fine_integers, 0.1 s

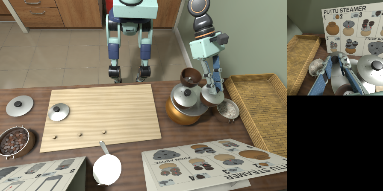R 728 285 244, 65 33 -68, 46 -89 1, 22. Camera 1025 -44 684, -52 12 -85, 8 99 9
72817,28483,24430,-26477,-6445,-11541,2189

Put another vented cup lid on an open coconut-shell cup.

72814,28486,24430,-26477,-6431,-11542,4209
